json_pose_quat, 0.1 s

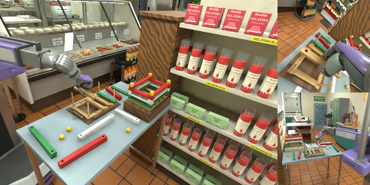R 619 189 148, -1 0 -100, 23 97 0, 19, tips 15 30 122, 24 64 123, 6 65 122, -8 29 65, -17 31 56. Base. Camera 1197 -479 656, -29 81 -50, 92 39 9
{"arm": {"position": [0.619, 0.189, 0.148], "rotation": [0.003, -0.116, -0.993, 0.002], "gripper": 0.019, "thumb": [0.015, 0.030, 0.122], "index": [0.024, 0.064, 0.123], "middle": [0.006, 0.065, 0.122], "ring": [-0.008, 0.029, 0.065], "little": [-0.017, 0.031, 0.056]}, "base": [0.000, 0.000, 0.000]}

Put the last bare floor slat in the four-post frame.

{"arm": {"position": [0.624, 0.202, 0.100], "rotation": [0.001, -0.117, -0.993, -0.002], "gripper": 0.004, "thumb": [0.017, 0.047, 0.116], "index": [0.022, 0.055, 0.121], "middle": [0.005, 0.057, 0.119], "ring": [-0.008, 0.029, 0.062], "little": [-0.016, 0.031, 0.058]}}
